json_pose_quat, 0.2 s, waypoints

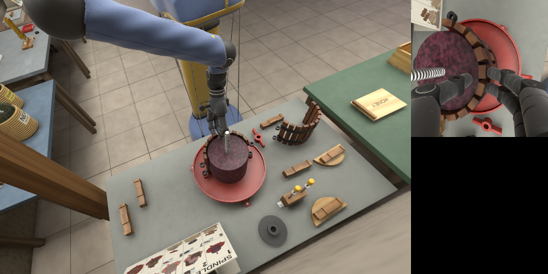R 631 -281 931, 33 -22 -92, -94 2 -34, 24, tips 0 -24 177, 15 22 178, -15 22 178. Base. Camera 1077 -493 1631, -54 18 -82, 47 88 -11
{"arm": {"position": [0.631, -0.281, 0.931], "rotation": [0.044, -0.673, 0.711, -0.199], "gripper": 0.024, "thumb": [0.000, -0.024, 0.177], "index": [0.015, 0.022, 0.178], "middle": [-0.015, 0.022, 0.178]}, "base": [0.000, 0.000, 0.000]}

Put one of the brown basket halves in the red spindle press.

{"arm": {"position": [0.626, -0.267, 0.969], "rotation": [0.063, -0.637, 0.745, -0.187], "gripper": 0.034, "thumb": [0.000, -0.029, 0.177], "index": [0.015, 0.028, 0.178], "middle": [-0.015, 0.025, 0.177]}, "base": [0.000, 0.001, 0.000]}
